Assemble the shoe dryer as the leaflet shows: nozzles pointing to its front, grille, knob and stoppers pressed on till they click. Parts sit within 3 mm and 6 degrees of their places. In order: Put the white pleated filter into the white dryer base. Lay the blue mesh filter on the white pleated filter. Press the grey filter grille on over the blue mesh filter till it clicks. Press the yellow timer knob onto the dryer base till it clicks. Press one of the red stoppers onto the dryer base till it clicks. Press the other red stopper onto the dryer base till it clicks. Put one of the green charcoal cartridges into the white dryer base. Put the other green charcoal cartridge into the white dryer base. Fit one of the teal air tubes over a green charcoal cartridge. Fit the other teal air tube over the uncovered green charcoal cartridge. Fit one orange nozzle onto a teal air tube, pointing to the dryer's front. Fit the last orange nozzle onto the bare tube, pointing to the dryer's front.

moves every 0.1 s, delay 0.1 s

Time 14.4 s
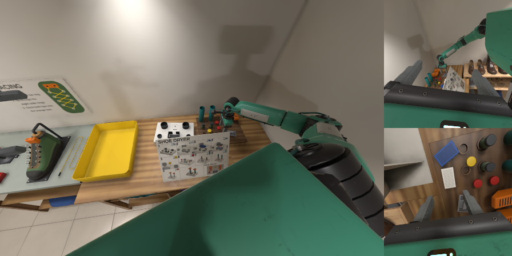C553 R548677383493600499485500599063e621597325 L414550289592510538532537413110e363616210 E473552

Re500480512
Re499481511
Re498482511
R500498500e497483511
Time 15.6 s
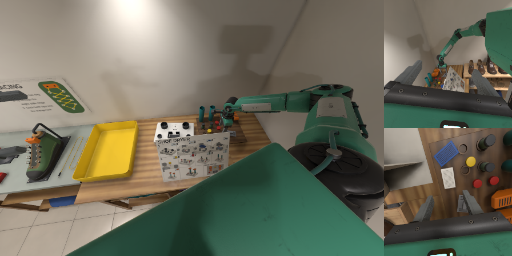C553 R548677383493600499486500599063e618574338 L414550289592510538532537413110e363616209 E473552

Re492484510
R499499499e489483512
Re488484512
Re490483510
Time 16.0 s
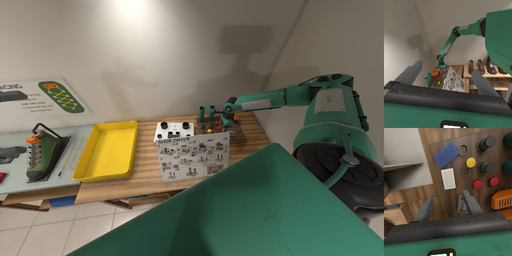C553 R548677383493600499485500599063e616568341 L414550289592510538532537413110e363616209 E473552

Re489484510
hold
hold
hold
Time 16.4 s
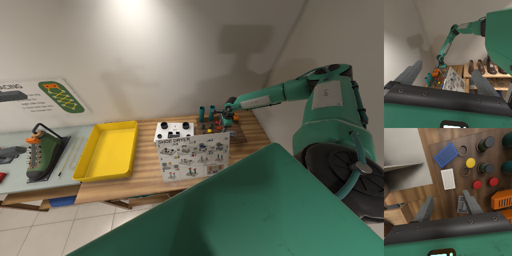C553 R548677383493600499486500599063e612562344 L414550289592510538532537413110e363616209 E473552

hold
hold
R499501499
R497506499501500500500
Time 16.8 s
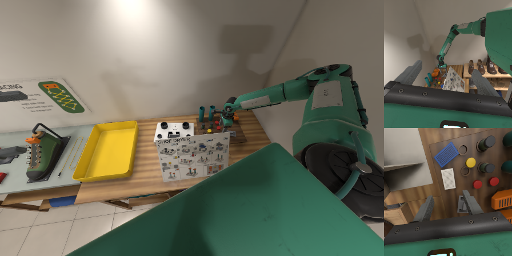C553 R548677383493600499486500599063e612562344 L414550289592510538532537413110e363616209 E473552

R497520500e491517505
R498534500e490528504
R498542499500501500500e484530507
R499541499
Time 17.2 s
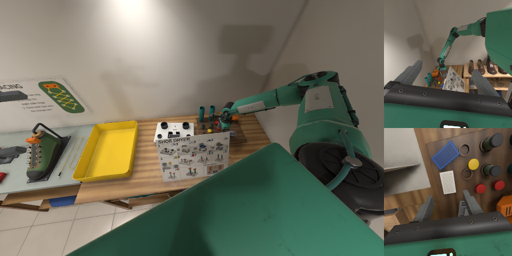C553 R547690383493600499486500599063e607571346 L414549289592510538532537413110e363616210 E473552

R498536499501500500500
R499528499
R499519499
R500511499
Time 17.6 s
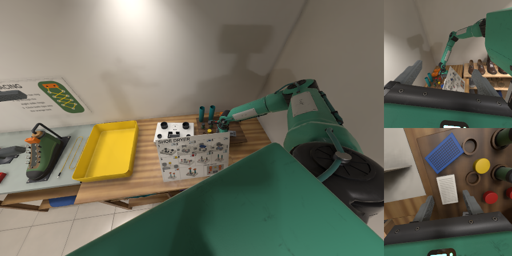C553 R546703383493600499486500599063e602578348 L414549289592510538532537413110e363616209 E473552

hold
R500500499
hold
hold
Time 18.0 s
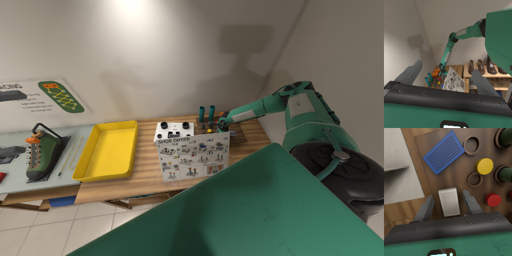C553 R546705383493600500486499599063e601580348 L414549289592510538532537413110e363616209 E473552

R509499500
R516499501
R517499500
R514499500
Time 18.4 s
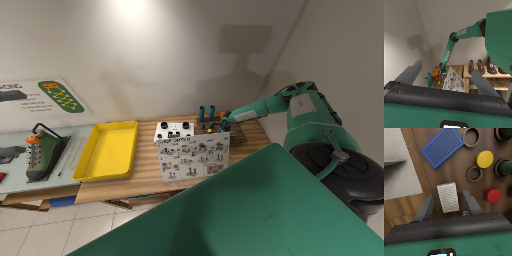C553 R550705384493600500486500599063e603580347 L414549289592510538532537413110e363616209 E473552

R508499500
hold
hold
hold
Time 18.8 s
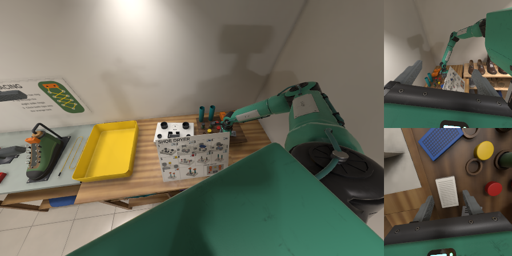C553 R553705384493600500486500599063e605579346 L414549289592510538532537413110e363616209 E473552

R500507498500499499500
R500515498
R500516499
R500511499
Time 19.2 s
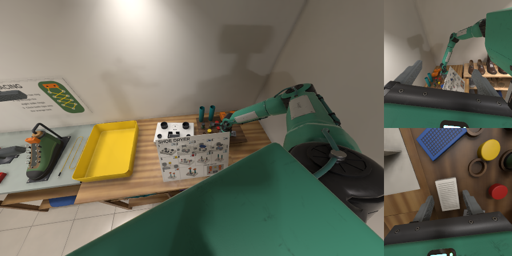C553 R553710384494600499485500599063e602583347 L414549289592510538532537413110e363616209 E473552

R500505499500500500500
hold
R500499499
R500499499500500500477
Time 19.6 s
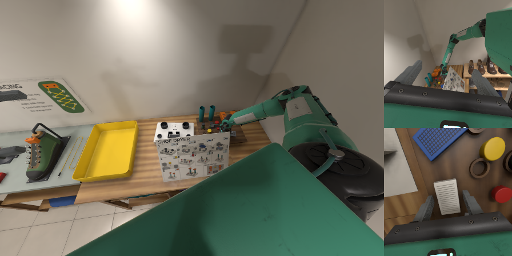C553 R553712384494600499485500599063e601584347 L414549289592510538532537413110e363616209 E473552

R500499499
hold
hold
hold
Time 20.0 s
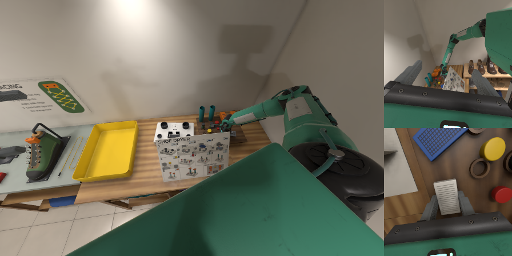C553 R553712384494600499485500599043e601584347 L414549289592510538532537413110e363616209 E473552

R500496499
R500492499
R500486499e503491501
R500482499e504488501
